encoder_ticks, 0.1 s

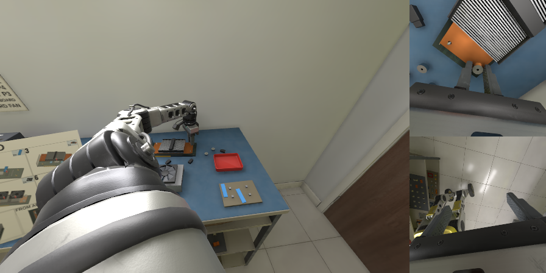R joints 51 88 -21 128 -72 114 -137, 280 -356 1143, 0 0 -100, 0 -100 0, 110. L joints 26 74 -31 57 -101 79 153, 357 638 883, 0 0 -100, 5 100 0, 23. Torso joints 471. Base. Head 57 36. Camera 87 74 1361, 44 68 -58, 84 -54 0
2628,3046,1808,3500,1231,3348,489,110,2349,2885,1698,2697,903,2950,3787,23,471,0,0,2048,2700,2452

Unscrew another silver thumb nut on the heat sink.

2628,3047,1808,3500,1231,3347,488,110,2355,2889,1684,2698,911,2946,3459,33,471,0,0,2048,2698,2452
